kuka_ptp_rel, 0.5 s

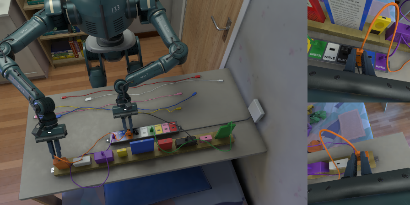R joints 95 44 -107 82 59 -45 56, 679 -264 129, 71 1 -71, 1 -100 0, 10. L joints 79 19 -96 92 33 -73 86, 588 36 63, 70 1 -71, 1 -100 0, 14. Torso joints 409. Base. Camera 1072 66 1052, -52 10 -85, 18 98 0

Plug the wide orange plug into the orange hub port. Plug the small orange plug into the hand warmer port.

R: PTP_REL {A1 -3.41, A2 -1.24, A3 0.01, A4 -2.76, A5 -0.28, A6 2.18, A7 -0.15}
R: GRIP(0.3)
L: PTP_REL {A1 -3.10, A2 -0.51, A3 -0.48, A4 -2.79, A5 -1.67, A6 3.03, A7 0.44}
L: GRIP(0.2)
